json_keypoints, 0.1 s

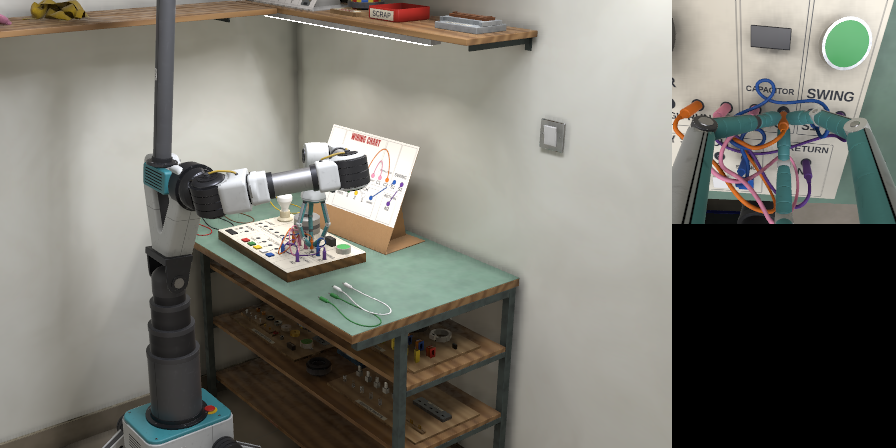R 480 -77 888, -5 1 -100, -48 -88 1, 6, tips 0 -10 199, 8 5 199, -8 5 200. Base. Camera -1109 -2290 1935, 57 75 -34, 79 -61 0
{"arm": {"points": [485.3, -78.3, 1008.2, 486.1, -65.6, 888.1, 473.7, -88.6, 888.5], "thumb": [0.0, -10.0, 198.8], "index": [7.7, 4.6, 199.1], "middle": [-8.2, 4.5, 199.5]}, "base": [0.0, 0.0, 0.000]}

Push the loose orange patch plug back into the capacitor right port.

{"arm": {"points": [484.6, -78.1, 1002.1, 486.3, -63.8, 882.1, 472.2, -90.0, 882.4], "thumb": [0.0, 5.3, 193.5], "index": [-11.5, -7.4, 189.7], "middle": [12.0, -9.0, 189.5]}, "base": [-0.1, 0.0, 0.000]}
